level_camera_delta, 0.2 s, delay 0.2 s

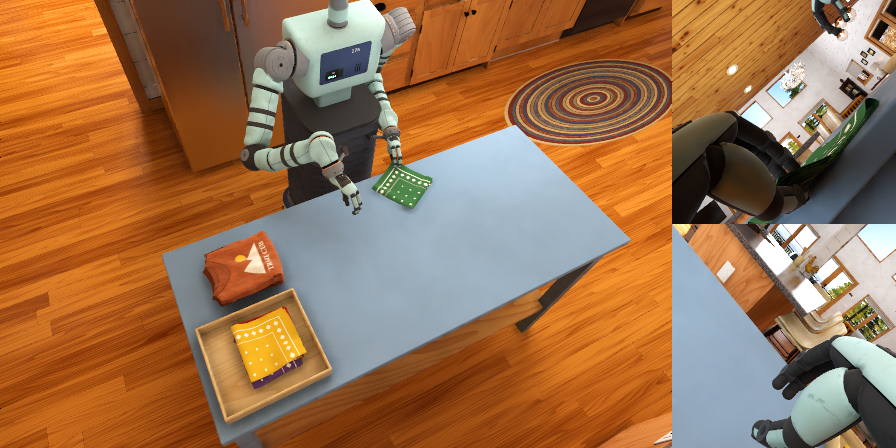R 79 1087 813, 16 97 -21, 57 -26 -78, 31, tips 13 17 104, 17 61 106, 3 61 106. L 258 1243 1124, 14 64 -76, -12 77 63, 11, tips 13 -28 104, 18 -50 105, 3 -52 105. Base. Camera 2098, 2 82 57, 100 -3 0

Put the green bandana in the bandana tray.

R499500500500500500499t500500500i500500500m500501500 L499503504500500500497t499503500i500506500m500507500 B500500500
